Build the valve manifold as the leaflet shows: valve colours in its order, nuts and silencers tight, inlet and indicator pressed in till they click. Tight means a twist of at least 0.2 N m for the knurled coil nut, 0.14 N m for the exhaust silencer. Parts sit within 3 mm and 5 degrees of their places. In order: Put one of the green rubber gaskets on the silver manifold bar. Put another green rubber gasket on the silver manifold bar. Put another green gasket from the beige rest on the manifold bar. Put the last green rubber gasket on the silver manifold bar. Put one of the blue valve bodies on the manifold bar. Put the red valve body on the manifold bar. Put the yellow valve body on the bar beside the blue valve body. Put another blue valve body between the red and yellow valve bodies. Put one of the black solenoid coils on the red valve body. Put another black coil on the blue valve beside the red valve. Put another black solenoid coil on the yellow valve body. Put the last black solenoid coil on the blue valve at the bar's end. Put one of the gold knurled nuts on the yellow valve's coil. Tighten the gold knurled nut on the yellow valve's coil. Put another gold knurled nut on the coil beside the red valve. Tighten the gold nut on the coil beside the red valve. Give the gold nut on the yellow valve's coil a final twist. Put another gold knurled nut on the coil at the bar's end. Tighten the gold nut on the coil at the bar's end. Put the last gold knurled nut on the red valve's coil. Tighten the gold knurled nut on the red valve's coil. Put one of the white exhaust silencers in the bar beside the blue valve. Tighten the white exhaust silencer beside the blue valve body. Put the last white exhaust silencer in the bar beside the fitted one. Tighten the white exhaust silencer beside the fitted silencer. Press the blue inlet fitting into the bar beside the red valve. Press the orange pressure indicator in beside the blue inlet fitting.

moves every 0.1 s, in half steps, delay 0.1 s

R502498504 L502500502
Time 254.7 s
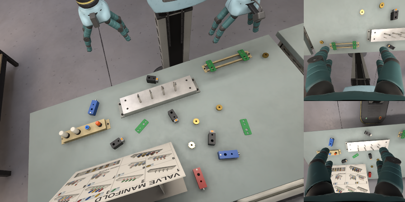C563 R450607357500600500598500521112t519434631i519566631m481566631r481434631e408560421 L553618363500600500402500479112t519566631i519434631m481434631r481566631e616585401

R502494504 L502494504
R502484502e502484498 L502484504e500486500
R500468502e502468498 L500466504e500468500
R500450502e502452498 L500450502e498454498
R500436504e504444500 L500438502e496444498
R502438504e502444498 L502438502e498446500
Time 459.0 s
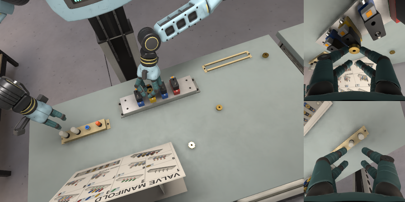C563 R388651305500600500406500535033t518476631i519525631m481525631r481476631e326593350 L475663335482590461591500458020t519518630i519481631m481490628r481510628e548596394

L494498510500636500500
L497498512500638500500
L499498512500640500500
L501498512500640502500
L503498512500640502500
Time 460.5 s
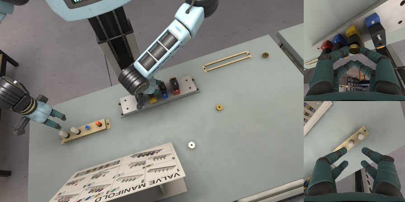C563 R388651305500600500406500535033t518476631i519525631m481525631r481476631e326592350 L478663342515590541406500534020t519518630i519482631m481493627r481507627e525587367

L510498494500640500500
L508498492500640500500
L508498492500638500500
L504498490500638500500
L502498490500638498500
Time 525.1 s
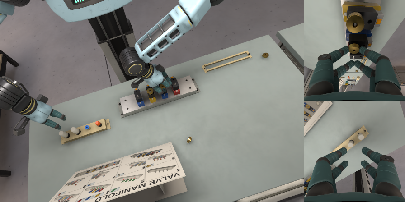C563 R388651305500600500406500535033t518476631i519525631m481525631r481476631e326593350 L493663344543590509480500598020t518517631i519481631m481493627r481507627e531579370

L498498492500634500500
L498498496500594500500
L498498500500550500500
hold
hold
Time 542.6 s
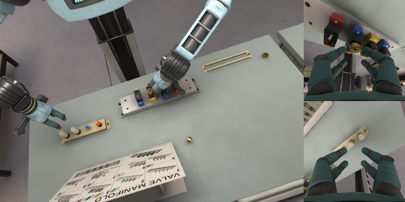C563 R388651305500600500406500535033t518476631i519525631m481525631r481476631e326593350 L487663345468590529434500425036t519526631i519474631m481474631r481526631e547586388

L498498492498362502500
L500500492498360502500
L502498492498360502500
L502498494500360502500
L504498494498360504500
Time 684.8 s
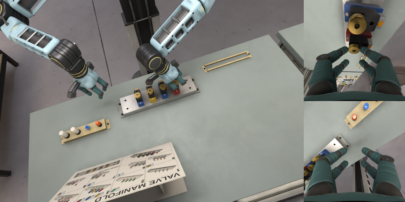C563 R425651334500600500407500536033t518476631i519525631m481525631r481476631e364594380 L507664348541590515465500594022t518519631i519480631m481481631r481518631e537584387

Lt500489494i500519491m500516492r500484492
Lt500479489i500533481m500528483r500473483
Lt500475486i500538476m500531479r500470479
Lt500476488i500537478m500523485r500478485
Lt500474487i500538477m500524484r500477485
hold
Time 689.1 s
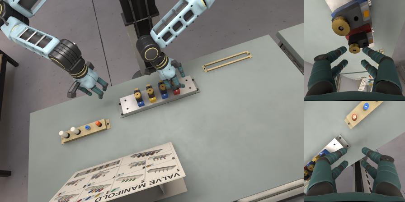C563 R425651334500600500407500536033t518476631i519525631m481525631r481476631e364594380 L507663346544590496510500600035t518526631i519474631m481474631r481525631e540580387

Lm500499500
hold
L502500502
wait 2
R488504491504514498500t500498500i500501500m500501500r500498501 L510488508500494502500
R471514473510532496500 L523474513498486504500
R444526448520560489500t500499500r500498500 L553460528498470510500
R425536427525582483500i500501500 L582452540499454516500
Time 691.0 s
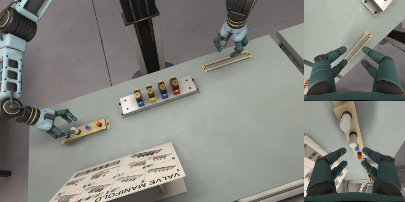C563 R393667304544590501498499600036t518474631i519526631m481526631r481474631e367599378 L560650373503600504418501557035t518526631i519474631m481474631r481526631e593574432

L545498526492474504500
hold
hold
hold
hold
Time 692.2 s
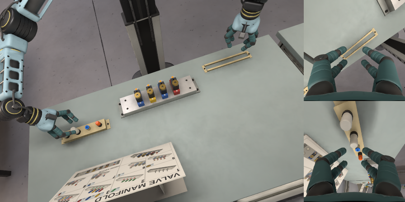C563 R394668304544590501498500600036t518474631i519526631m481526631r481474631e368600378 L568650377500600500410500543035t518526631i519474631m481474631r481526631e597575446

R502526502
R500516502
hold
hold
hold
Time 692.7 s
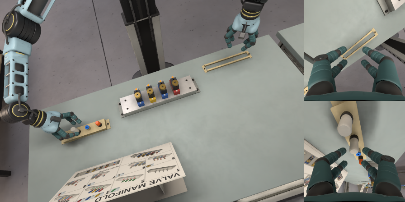C563 R395673304544590501498500600036t518474631i519526631m481526631r481474631e370602377 L568650377500600500410500543035t518526631i519474631m481474631r481526631e597575446

R502498504t500507500i500494500m500493500r500506500
Rt500513500i500488500m500487500r500512500
Rt500513500i500488500m500487500
Rt500506500i500493500m500494500r500510500
Rt500500499i500500499m500495499r500505500
Rt500504498i500496498m500498499r500501499
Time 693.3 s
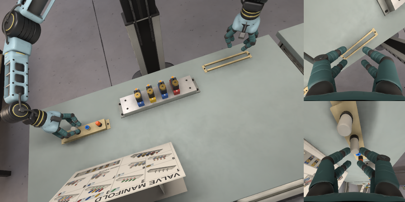C563 R395673304544590501498500600018t518484632i519519632m481514631r481485631e369602378 L568650377500600500410500543035t518526631i519474631m481474631r481526631e597575446

Rt500508497i500490497m500493497r500504498
Rt500511497i500485495m500489496r500508496
Rt500511496i500483494m500488495r500510496
R500494502i500483494m500492497
R500488502498498500500
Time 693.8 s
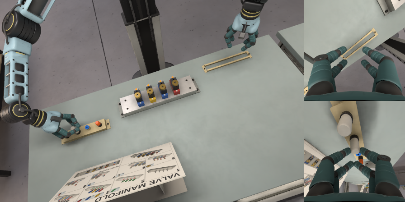C563 R395673304544590501498500600016t518486631i519519632m481505628r481492628e369602378 L568650377500600500410500543035t518526631i519474631m481474631r481526631e597575446

R502478504498490500500
R508470506500478500500
R518462507500448500500
R531456511500418500500
R541452512500394500500
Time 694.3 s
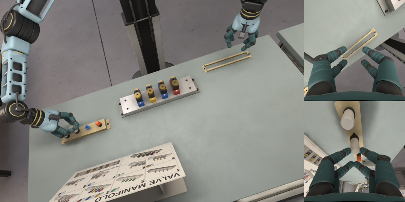C563 R396669305543590506486500599016t518486631i519519632m481505628r481492628e370601376 L568650377500600500410500543035t518526631i519474631m481474631r481526631e597575446

R547452514500380502500
R549452516502374502500
R549452518502372502500
R549452520502370502500
R551458522500370502500
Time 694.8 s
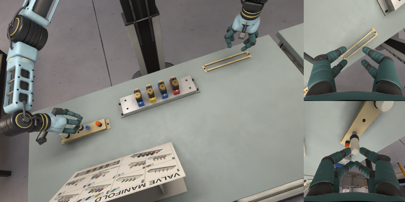C563 R404660308524590536417500555016t518486631i519519632m481505628r481492628e384598364 L568650377500600500410500543035t518526631i519474631m481474631r481526631e597575446

R555472524500370500500
R557488525500372500500
R561502525502372500500e527494487
R561512527502374502500e520494491
R561516529502374502500
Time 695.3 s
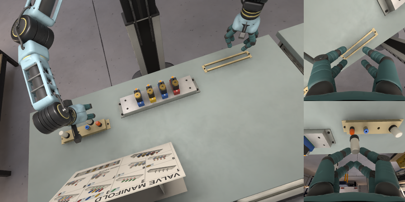C563 R415655312484590540407500464016t518486631i519519632m481505628r481492628e392595360 L568650377500600500410500543035t518526631i519474631m481474631r481526631e597575446

R561516531502374500500
R561516531502374500500
R559516531502374500500
R557516531502374500500
R557516531502374500500
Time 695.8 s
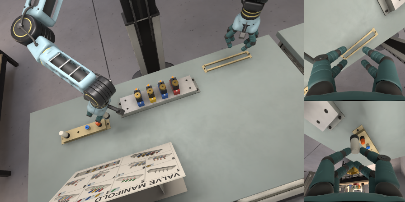C563 R428658317457590510475499403016t518486631i519519632m481505628r481492628e392595359 L568650377500600500410500543035t518526631i519474631m481474631r481526631e597575446

R555516532502374500500
R555516530502374500500
R551518530502378500500
R547518526502384498500
R537518522502410498500
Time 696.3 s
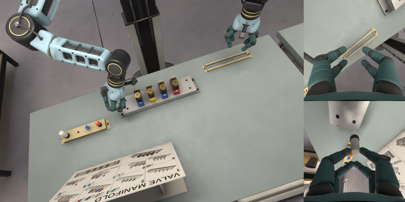C563 R440662322465590472563500422016t518486631i519519632m481505628r481492628e388594360 L568650377500600500410500543035t518526631i519474631m481474631r481526631e597575446

R525516515500436498500
R512512509500466500500
Rt500509497
hold
hold
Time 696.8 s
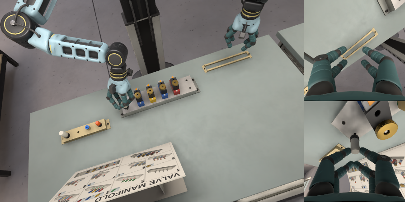C563 R446665325481590460591500459016t518486631i519519632m481505628r481492628e385593362 L568650377500600500410500543035t518526631i519474631m481474631r481526631e597575446

hold
hold
hold
R496498500
hold
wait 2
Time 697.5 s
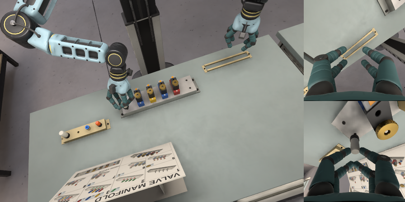C563 R446665325481590460591500459016t518486631i519518632m481505628r481492628e384593362 L568650377500600500410500543035t518526631i519474631m481474631r481526631e597575446

hold
R500504502498500498500
R500508502496500496500
R500512502
R498514502
R498514502
R498514502
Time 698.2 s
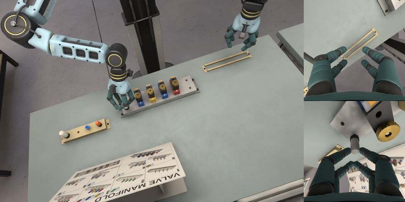C563 R446667325483589459591498458016t518486631i519518632m481505628r481492628e384594362 L568650377500600500410500543035t518526631i519474631m481474631r481526631e597575446

R498512500
R498510500
R498506500
hold
R498500500
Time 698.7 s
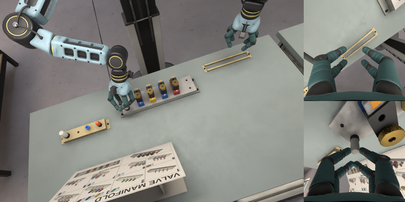C563 R446669325483589459591498459016t518486631i519518631m481505628r481492628e385594362 L568650377500600499410500543035t518526631i519474631m481474631r481526631e597575446

hold
hold
hold
hold
hold
R496500504500548500500
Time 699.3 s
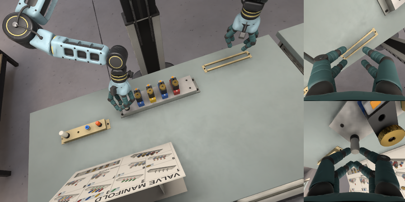C563 R446669325483589459591498459016t518486631i519518631m481505628r481492628e385594362 L568650377500600500410500543035t518526631i519474631m481474631r481526631e597575446

R494500506500596500500
R492500510500632500500
R495500512500642500500
R497500514498644500500
R499500516500644502500
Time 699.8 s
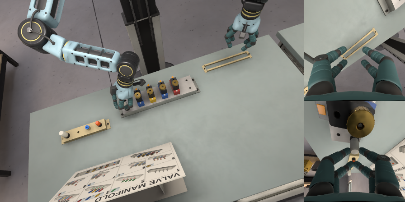C563 R445669327460590481539498408016t518485632i519517631m481505628r481492628e395599360 L569650377500600500410500543035t518526631i519474631m481474631r481526631e597575446

R501500516500644502500
R503500516500644500500e536510496
R507500514500644500500
R509498512498644500500
R510500510500642500500
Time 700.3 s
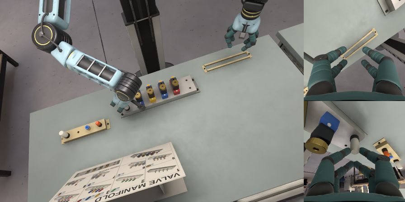C563 R446669330464589527438499421016t518485632i519518631m481505628r481492628e404603359 L568650377500600500410500543035t518526631i519474631m481474631r481526631e597575446

R510500508500642500500
R512500503500642500500
R512500501500644500500
R510500498500644500500
R510498496500644498500
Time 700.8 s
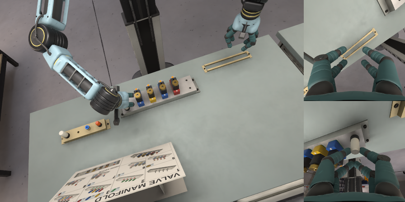C563 R449669331505590544401498515016t518486631i519518632m481505628r481492628e397606362 L568650377500600500410500543035t518526631i519474631m481474631r481526631e597575446

R508498494500642498500
R506498490500642498500
R504498490500644498500
R501498488500644500500
R497498488500644498500
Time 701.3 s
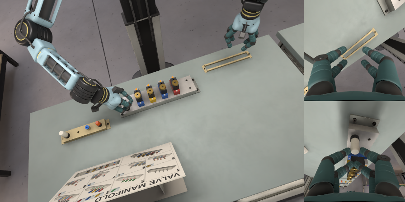C563 R452669329541590517465499594016t518486631i519518632m481505628r481492628e378607373 L568650377500600500410500543035t518526631i519474631m481474631r481526631e597575446

R495498488500642498500
R494498490500642498500
R492498492500642498500
R490498494498644498500
R490498496498636498500
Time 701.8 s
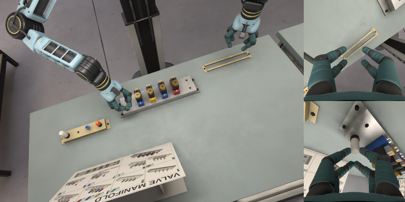C563 R451669325535590473564498577016t518486631i519518632m481505628r481492628e368606381 L568650377500600500410500543035t518526631i519474631m481474631r481526631e597575446

R492498498498598498500
R494498500498554498500
R498498500
hold
Ri500482493
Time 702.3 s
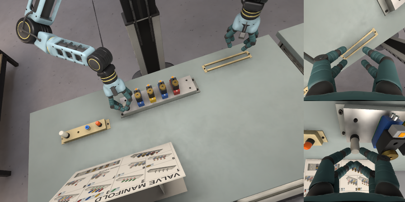C563 R449669324517589458594498533016t518486631i519518632m481505628r481492628e372613383 L568650377500600500410500543035t518526631i519474631m481474631r481526631e597575446

Rt500507498i500487495m500496498r500504498
R500498502502496502500t500502499i500495498m500499499r500501499
R502498504502488504500t500499500i500501500m500501500r500499500
R506496506502452506500t500497500i500503500m500503500r500497500
R508496510500412504500t500495500i500505500m500505500r500495500
R506496510500378502500t500490499i500509499m500515501r500488501
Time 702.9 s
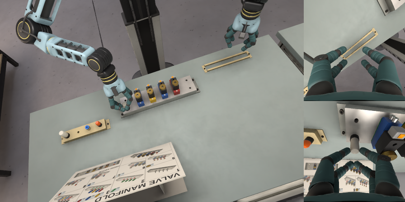C563 R449669324518590460591500541020t518483632i519520632m481506629r481491629e372612382 L568650377500600500410500543035t518526631i519474631m481474631r481526631e597575446

R505498512500364500500t500492499i500504499m500515502r500488502
R502498510500360498500t500496499m500512502r500490502
R503498512502360498500i500499500m500507501
R501496512502360498500t500501500m500504501r500497501
R501496514502360498500
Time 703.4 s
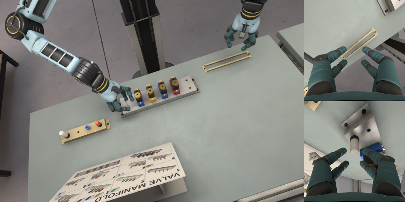C563 R451669327541591491520501598035t518475631i519525631m481522630r481478630e370605379 L568650377500600500410500543035t518526631i519474631m481474631r481526631e597575446

R499496514500358498500
R497498512500358498500r500499500
R492498510500358500500
R490498510500358500500
R488498509498358502500
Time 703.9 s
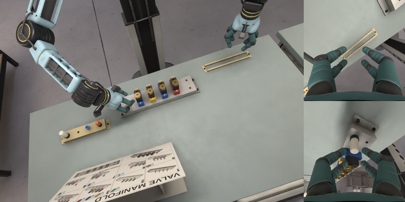C563 R451668330530590532426500567033t518475631i519525631m481524631r481476631e383607369 L568650377500600500410500543035t518526631i519474631m481474631r481526631e597575446

R488498505498360502500
R486500503498360502500
R486500499498360502500
R488498497498358502500
R490498494498358502500
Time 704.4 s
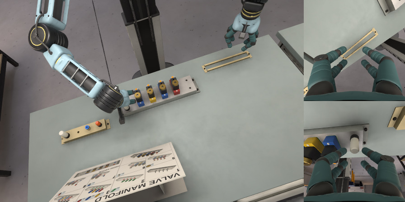C563 R447669331488590542405501470033t518475631i519525631m481524631r481475631e399604361 L568650377500600500410500543035t518526631i519474631m481474631r481526631e597575446

R490500492498358502500
R492504492500360502500
R494502490500360502500
R498500490500368502500
R498500494500406500500
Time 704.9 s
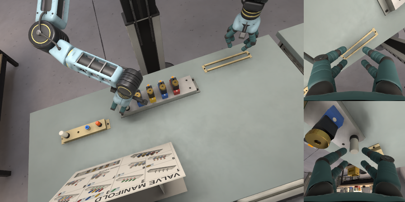C563 R445669328458590509478500403033t518475631i519525631m481524631r481475631e402600358 L569650377500600500410500543035t518526631i519474631m481474631r481526631e597575446

R498500498500450500500
hold
hold
hold
R498498502500504500500t500505500i500494500m500494500r500506500
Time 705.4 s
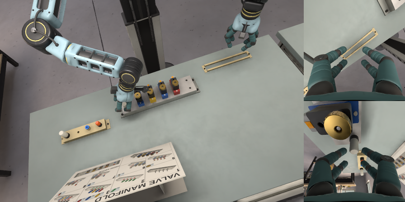C563 R445669327457590491520500402033t518475631i519525631m481524631r481475631e399598358 L568650377500600500410500543035t518526631i519474631m481474631r481526631e597575446

R498498504500506498500t500511500i500488500m500488500r500512500
R498498504500514498500t500511500i500488500m500488500r500512500
R498500504500526498500t500502499i500497499m500497499r500503499
R498500506500554500500t500503498i500493497m500495497r500505498
R498500508500582500500t500507496i500487494m500491495r500509495
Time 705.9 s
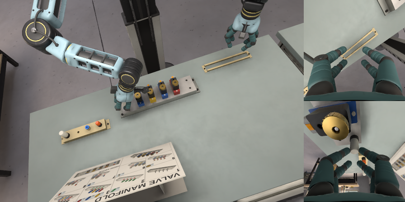C563 R445669327457590494513500401019t518483631i519518632m481514631r481486631e400598358 L568650377500600500410500543035t518526631i519474631m481474631r481526631e597575446

R500500510500610500500t500508497i500487495m500489496r500510496
R503498512500626500500t500509498i500486495m500491497r500509497
R505498512500636500500t500509497r500505498e506526510
R507498512500638500500
R506500510500640500500
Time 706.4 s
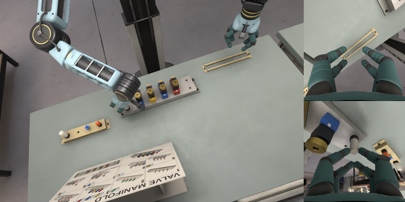C563 R445669329463590522448500415016t518484630i519516631m481506627r481493627e403602359 L568650377500600500410500543035t518526631i519474631m481474631r481526631e597575446

R508500508500640500500
R508500506500640500500
R510500502500640498500
R508500500500640498500
R508500498500640498500
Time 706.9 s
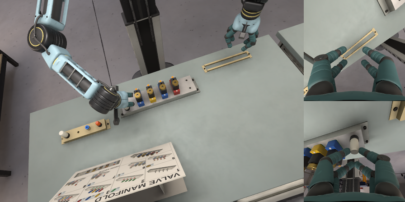C563 R449669331505590543401500511016t518484630i519517631m481506627r481493627e394606363 L568650377500600500410500543035t518526631i519474631m481474631r481526631e597575446

R508500496500640500500
R506500494500640500500
R504500492500640498500
R502500492500640498500
R500500492500640498500
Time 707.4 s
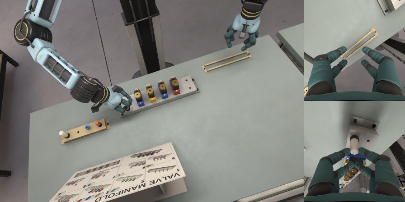C563 R451669329537591521450500586016t518484630i519517631m481506627r481493627e377607374 L568650377500600500410500543035t518526631i519474631m481474631r481526631e597575446

R498500492500640498500
R498500492500638498500
R496500492500638498500
R494500494498640498500
R492500494498634498500
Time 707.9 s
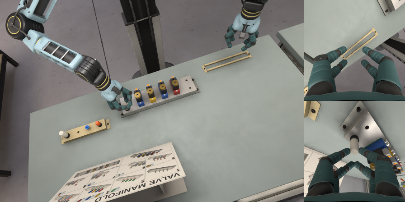C563 R451669326535591476557500582016t518484630i519517631m481506627r481493627e369607381 L568650377500600500410500543035t518526631i519474631m481474631r481526631e597575446

R494498496496596498500
hold
R498498500498516500500
Rt501506498i499487495m500499499r500502499
Rt501507498i499486495m500497499r500503499
